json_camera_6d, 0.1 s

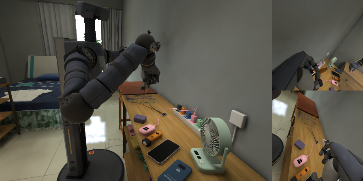R 47 -5 634, -3 96 27, 34 -25 91, 35, tips 15 13 111, 15 81 112, 7 44 75, -10 40 66, -21 39 59. L 161 -377 1196, -32 64 -70, -94 -10 33, 0, tips 18 -36 106, 19 -51 107, 7 -44 68, -10 -42 60, -22 -40 55. Base. Camera 442, 3 -96 -28
{"right": {"position": [0.047, -0.005, 0.634], "rotation": [-0.940, -0.121, 0.317, 0.338, -0.247, 0.908], "gripper": 0.035, "thumb": [0.015, 0.013, 0.111], "index": [0.015, 0.081, 0.112], "middle": [0.007, 0.044, 0.075], "ring": [-0.010, 0.040, 0.066], "little": [-0.021, 0.039, 0.059]}, "left": {"position": [0.161, -0.377, 1.196], "rotation": [-0.143, -0.758, -0.637, -0.938, -0.101, 0.331], "gripper": 0.000, "thumb": [0.018, -0.036, 0.106], "index": [0.019, -0.051, 0.107], "middle": [0.007, -0.044, 0.068], "ring": [-0.010, -0.042, 0.060], "little": [-0.022, -0.040, 0.055]}, "base": [0.000, 0.000, 0.000]}

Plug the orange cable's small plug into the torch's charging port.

{"right": {"position": [0.047, -0.005, 0.634], "rotation": [-0.940, -0.121, 0.317, 0.338, -0.247, 0.908], "gripper": 0.035, "thumb": [0.015, 0.012, 0.111], "index": [0.015, 0.081, 0.112], "middle": [0.006, 0.044, 0.074], "ring": [-0.010, 0.040, 0.066], "little": [-0.021, 0.039, 0.059]}, "left": {"position": [0.164, -0.415, 1.187], "rotation": [-0.119, -0.786, -0.607, -0.946, -0.096, 0.309], "gripper": 0.000, "thumb": [0.018, -0.040, 0.104], "index": [0.020, -0.048, 0.105], "middle": [0.007, -0.044, 0.069], "ring": [-0.010, -0.042, 0.060], "little": [-0.021, -0.040, 0.055]}, "base": [0.000, 0.000, 0.000]}
